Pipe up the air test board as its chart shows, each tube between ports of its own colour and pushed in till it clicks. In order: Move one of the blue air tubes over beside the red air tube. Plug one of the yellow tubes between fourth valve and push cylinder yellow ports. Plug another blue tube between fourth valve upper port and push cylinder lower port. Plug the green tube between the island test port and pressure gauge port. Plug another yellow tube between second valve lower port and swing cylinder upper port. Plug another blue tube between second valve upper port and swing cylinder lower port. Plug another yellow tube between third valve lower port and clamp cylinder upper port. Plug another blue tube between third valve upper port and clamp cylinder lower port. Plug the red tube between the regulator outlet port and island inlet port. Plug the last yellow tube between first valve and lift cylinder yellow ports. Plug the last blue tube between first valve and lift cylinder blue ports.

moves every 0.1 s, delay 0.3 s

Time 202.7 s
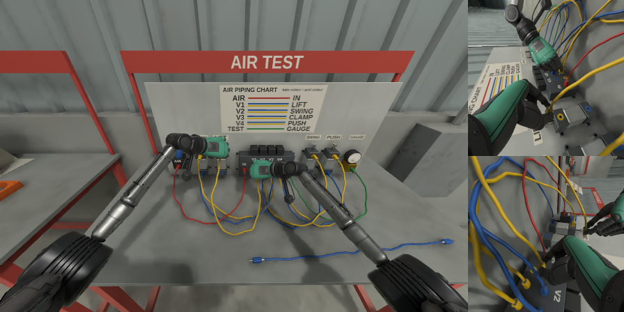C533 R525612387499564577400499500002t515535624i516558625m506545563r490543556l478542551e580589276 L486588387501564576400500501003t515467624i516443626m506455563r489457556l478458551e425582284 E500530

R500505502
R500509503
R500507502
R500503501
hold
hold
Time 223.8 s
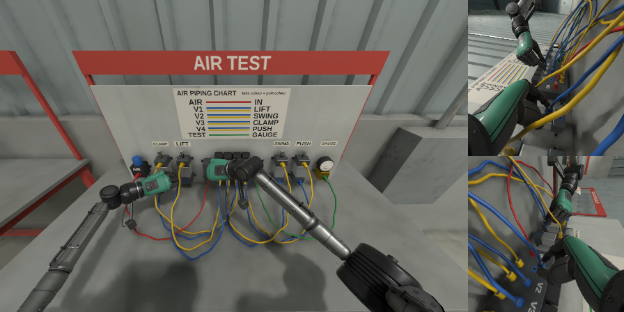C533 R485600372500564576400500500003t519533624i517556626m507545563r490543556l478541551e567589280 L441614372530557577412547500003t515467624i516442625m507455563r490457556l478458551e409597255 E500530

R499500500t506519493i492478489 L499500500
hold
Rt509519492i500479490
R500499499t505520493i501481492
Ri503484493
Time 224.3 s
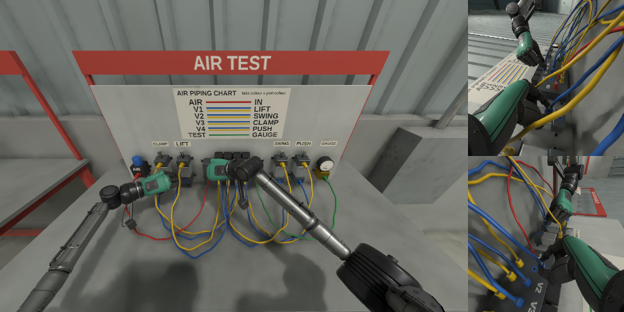C533 R485600372500564576400500500002t517534624i519556626m507545563r490543556l478541551e566589280 L441614372530557577412547500003t515467624i516442625m507455563r490457556l478458551e409597255 E500530

Rt497520493
hold
hold
R500493488t497518493i503481492
R501487474
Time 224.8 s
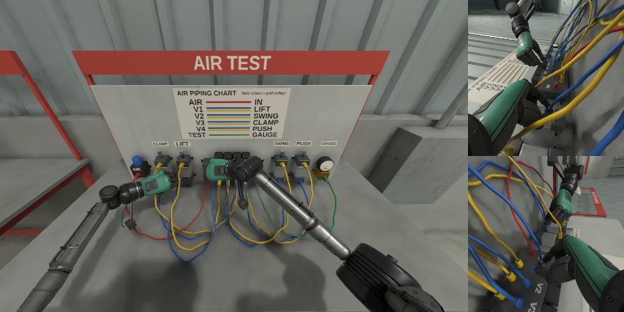C533 R485600372500564576400500500002t524534624i516556625m507545563r490543556l478541551e567589280 L441614372530557577412547500003t515467624i516442625m507455563r490457556l478458551e409597255 E500530

R504484465501502500500
R508487462502504499500t497518493
R515492463504509496500
R521497465505514494500
R525500468506517493500e506517474
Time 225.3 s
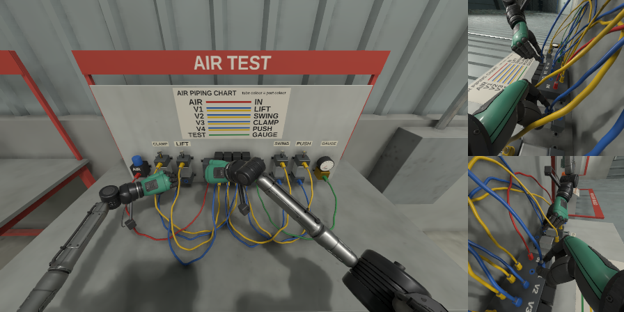C533 R486596363500564577400500501002t521534624i516557626m507545563r490543556l478541551e570592277 L441614372530557577412547500003t515467624i516442625m507455563r490457556l478458551e409597255 E500530

R526502470506518493500
R527502470506518493500
R528502471505519494500
R529502472504519494500t499519493i504480492
R529503472503519494500
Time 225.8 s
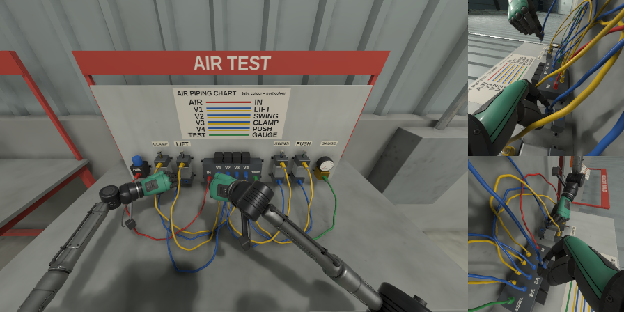C533 R497595346524556579403508524002t519534624i516557626m507545563r490543556l478541551e575599265 L441614372530557577412547500003t515467624i516443625m507455563r490457556l478458551e409597255 E500530

R529504472502520495500
R529504473501520497500i496480490
R529505474500520498500t506518494i494480491
R530506474500521500500t509517494
R530508474500521501500
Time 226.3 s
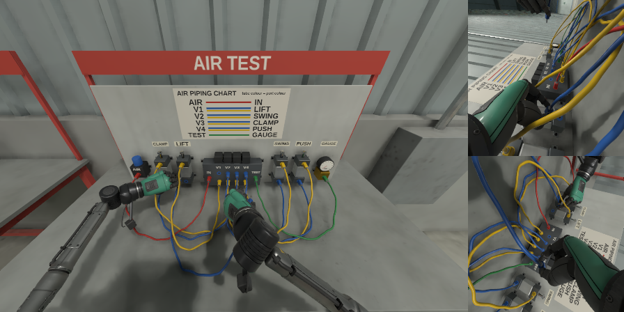C533 R513596331554548570417514555000t513535623i525555626m507545563r490543556l478541551e577604255 L441614372530557577412547500003t515467624i516442625m507455563r490457556l478458551e409597255 E500530

R529511475499520503500
R528515476500519505500t508519493
R526519478501519506500e500506466
R522525482501519507500e497506465
R517532486501519507500
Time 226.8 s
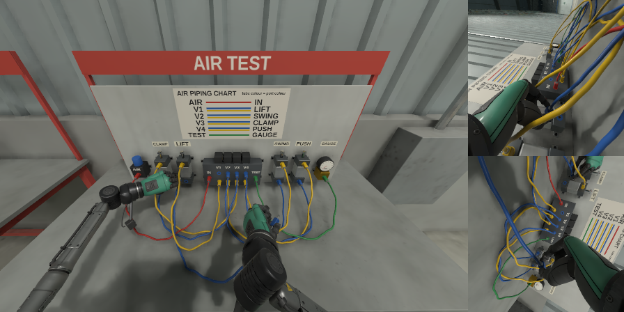C533 R530601315574550544443512581002t515534624i522556626m507545563r490543556l478541551e579607242 L441614372530557577412547500003t515467624i516442625m507455563r490457556l478458551e409597255 E500530

R512537491502518507500
R508539494503517508500
R506538497503514507500t506519493i498479490
R504536498502511506500
R502529499
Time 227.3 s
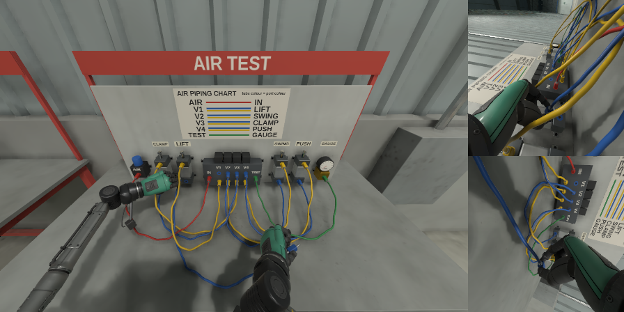C533 R540615307578558522469505595002t517534624i522556626m507545563r490543556l478541551e578609230 L441614372530557577412547500003t515467624i516442625m507455563r490457556l478458551e409597256 E500530

R500520499501502501500i500480491
R500510499
hold
Rt497521493i493484492
hold
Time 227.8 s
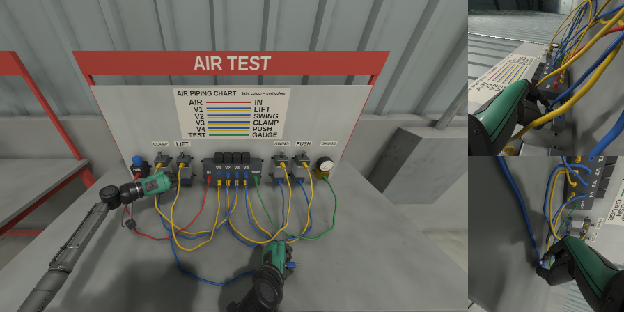C533 R541632305576564512485500599002t521533624i522556626m507545563r490543556l478541551e576609225 L441614372530557577412547500003t515467624i516442625m507455563r490457556l478458551e409597255 E500530

R501505499t501515495i496485493
Rt503505499i507494499
Rt504499500i510498500
Rt503498500i506499500
Rt502498500i504501500
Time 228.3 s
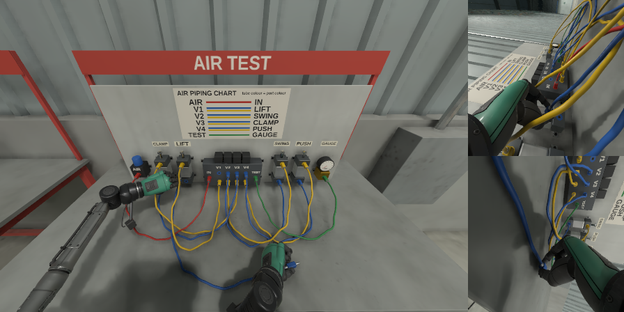C533 R541633305576564512485500599003t514532624i517556625m507545563r490543556l478541551e576609224 L441614372530557576412547500003t515467624i516442625m507455563r490457556l478458551e409597255 E500530

Rt501499500i503503500
Rt500497500i502511501m500499503r500498502l500499501
Rt498492499i498520501m500499506r500499504l500499503
Rt498487499i493528501r500498507l501497504
Rt498493499i489529500m500500506l501499505 L500500501
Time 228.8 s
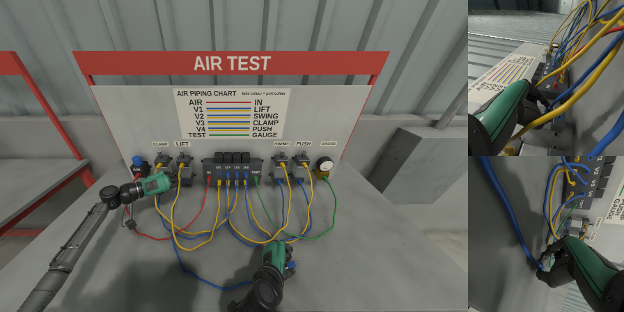C533 R542632306576564512485498599007t517527625i525553624m507545563r490543556l478541551e576609225 L441614372530557577412547500003t515467624i516442625m507455563r490457556l478458551e409597256 E500530

Rt499499500i489522499m499500506r499500504
Ri494504499r500500502l500500503
Ri501493501r500500502
Ri502489501m500500501l500500502
Ri502492501r500499501
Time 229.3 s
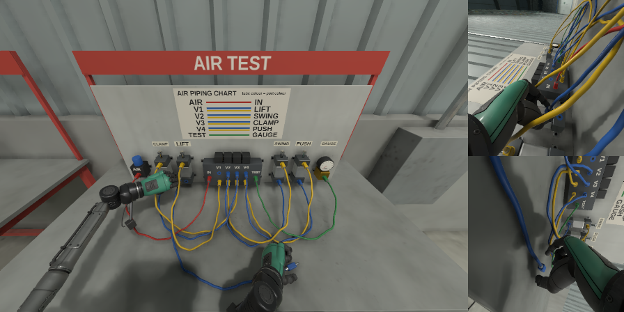C533 R542633305576564512485500599032t515518624i513585624m506544573r490541563l479539557e576609224 L441614372530557577412547500003t515467624i516442625m507455563r490457556l478458551e409597255 E500530

Rr500499501
hold
hold
hold
hold
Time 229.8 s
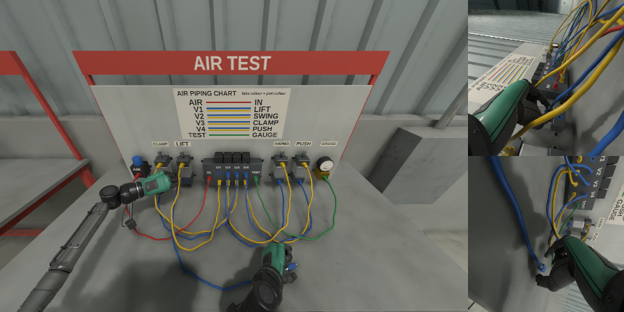C533 R541633305576564512485500599025t515519624i515575625m506544574r490540566l478539559e576609224 L441614372530557577412547500003t515467624i516442625m507455563r490457556l478458551e409597256 E500530

R499491500
R498482500
R498478500
R498479499
R498484499
R499489500
Re496501498
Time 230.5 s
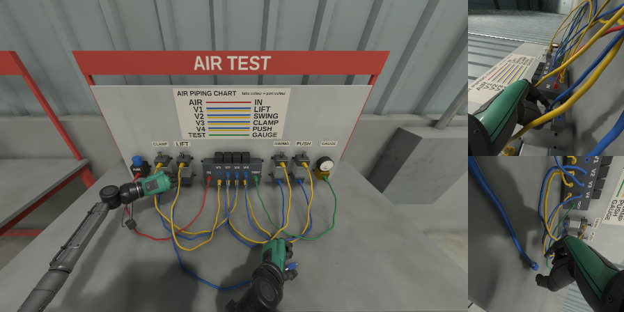C533 R541627305576564512485500599025t515519624i515575625m506544574r490540566l478539559e575609225 L441614372530557577412547500003t515467624i516442625m507455563r490457556l478458551e409597256 E500530

hold
hold
Rt500502500i500498500
Rt500504500i500496500
Rt500504500
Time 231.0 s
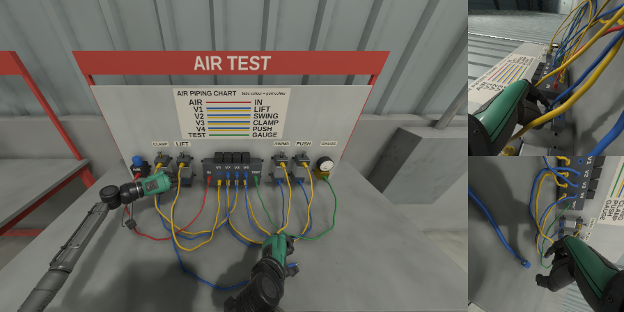C533 R540622305576564512485500599025t515519624i515575625m506544574r490540566l478539559e573610225 L441614372530557577412547500003t515467624i516442625m507455563r490457556l478458551e409597256 E500530

Rt500504500i500496500
Rt500504500i500496500
Rt500504500i500496500
Rt500501500i500499500
Rt500507498i500493498m500500499r500500499l501500499
Rt500501500i500499500m500500501r500500501l501500500
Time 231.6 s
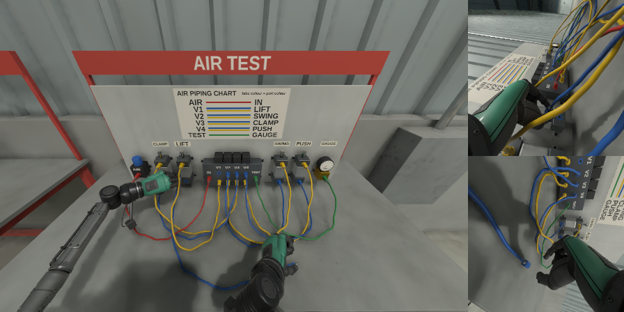C533 R540622305576564512485500599018t515524624i515570625m506544574r490540566l478539559e573610225 L441614372530557577412547500003t515467624i516442625m507455563r490457556l478458551e409597256 E500530

Rt500507499i500493499m500500499r500500499l500500499
Rt501512497i502488497m500500497r500500497l500500498
Rt500499500i500501500m500500501r500500501l500500501
Rt499493502i499506502m500500502r500500502
Rt499491502r500500502
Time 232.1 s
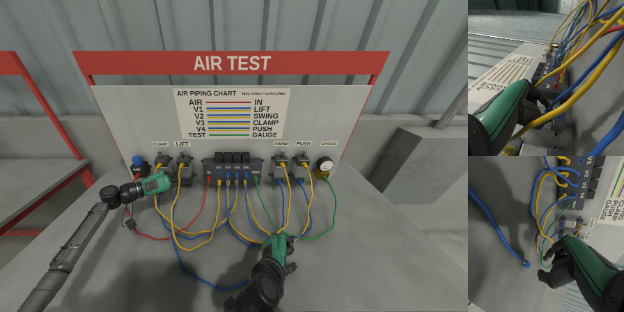C533 R540622305576564512485500599010t515529624i515565625m506543574r490540566l479539559e573610225 L441614372530557577412547500003t515467624i516442625m507455563r490457556l478458551e409597256 E500530

hold
hold
R502507496500493500500
R504514493500487500500
R504519492500486501500
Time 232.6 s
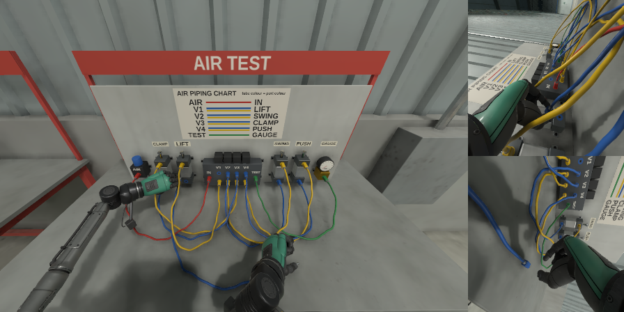C533 R540622305576564512485500599012t515527624i515566626m506543574r490540566l479539560e573610225 L441614372530557577412547500003t515467624i516442625m507455563r490457556l478458551e409597256 E500530

R503520495500490501500t500502500i500496500
R501518498500494500500t500505500i500494500
R500514500i500494500
R500508500t500504500i501494500
Rt500504500i501494500
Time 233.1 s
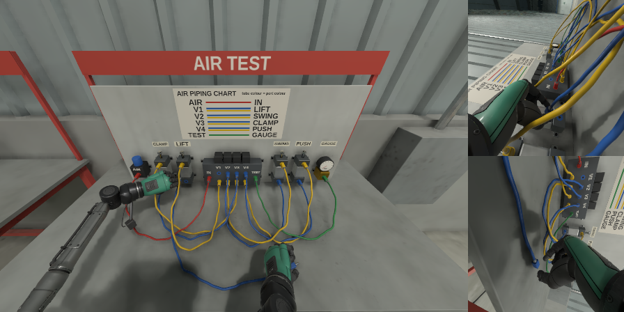C533 R542629303572565524468500595012t515528624i515565626m506543574r490540566l479539560e584606220 L441614373530557577412547500003t515467624i516442625m507455563r490457556l478458551e409597256 E500530

hold
Rt501504499i501494498m500500499
Rt501511496i502487494m500500497r500500498l500500498
Rt501514495i502485494r500500497l501500497
R500498501t501509497i501492497m500500497r500500497
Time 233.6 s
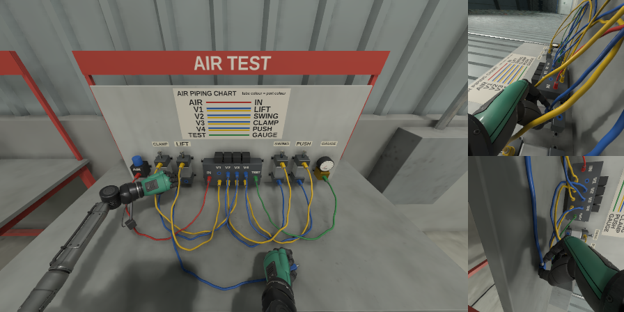C533 R542633303572564526466500594004t515532625i516558627m506543574r490540566l479539560e585605219 L441614372530557577412547500003t515467624i516442625m507455563r490457556l478458551e409597256 E500530

R499490504500498500500m500500497r500500497l501501497
R498480510500495500500m500500497r500500497
R496469517500490500500m500500497r500500497l500500498
R492463524500485500500t501508498m500500497r500500497l500500498
R487465533500482500500t501509498i501491497m500500497l500500498e506498530
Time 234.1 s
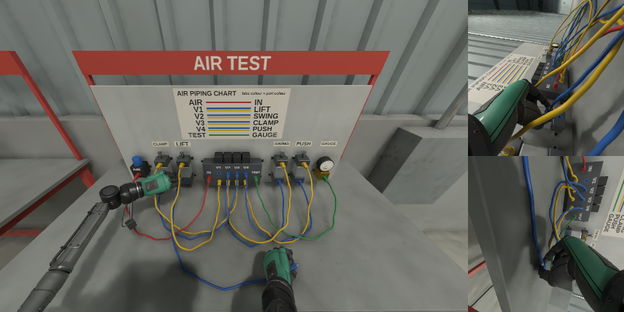C533 R541631304572564527464500593003t515533624i516557625m506544570r490540562l479540556e586605221 L441614372530557577412547500003t515467624i516442625m507455563r490457556l478458551e409597256 E500530

R481471539500481500500t502511497i502489496m500500497r500501497l500501498
R477477542500481500500t502514496i502487495m500500497l500501498
R474481543500481500500t502515495i503485494m500500497
R470482541500480501500t502517494i503483493m500501498r499501499l500501499
R467481538500480501500t502519493i503482492l500501499
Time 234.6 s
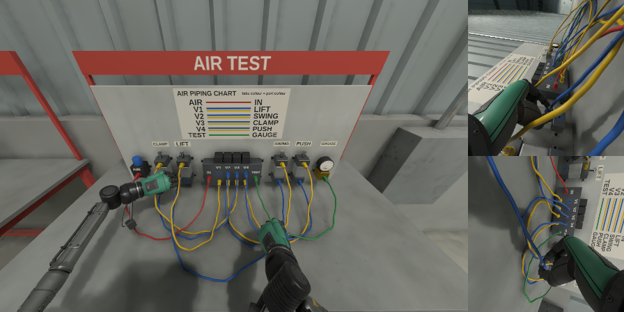C533 R536615319563564544442500582003t515533624i516557625m506544566r491540558l479540553e587605232 L441614372530557577412547500003t515467624i516442625m507455563r490457556l478458551e409597256 E500530

R464480534500480501500r499501499
R461479531500481501500r500502499
R458479528500481501500
R457480526500480500500
R455480524500480501500
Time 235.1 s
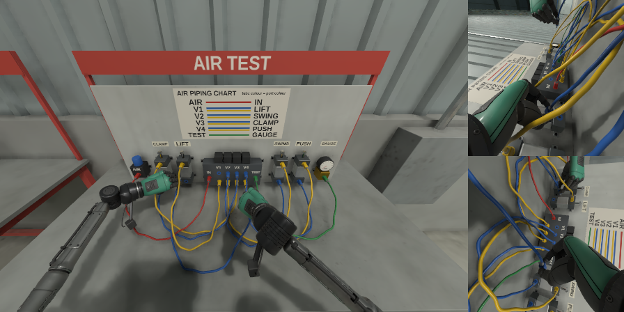C533 R519605340544564563418500557002t515534624i516557625m506545563r490541556l478542551e582603252 L441614372530557577412547500003t515467624i516442625m507455563r490457556l478458551e409597256 E500530

R455483523499480501500
R458493525499481501500
R464504528500481501500
R479513532500483501500
R494516534500487501500
